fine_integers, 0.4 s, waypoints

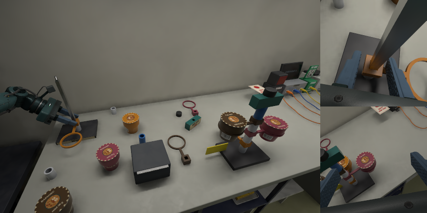R 474 -351 1202, 82 6 -57, 8 -100 0, 110. L 510 513 927, 37 -63 -68, -86 -51 -1, 39. Base. Head 14 34. Camera 115 22 1343, 80 20 -57, 25 -97 0
47375,-35069,120166,-27544,-1172,-14343,11000,50961,51348,92653,22283,-12797,9725,3914,0,0,0,2488,6019

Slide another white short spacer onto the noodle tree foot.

47370,-35066,120170,-27543,-1173,-14344,11000,50946,51356,92664,22291,-12784,9726,5392,-3,-21,0,2488,6019
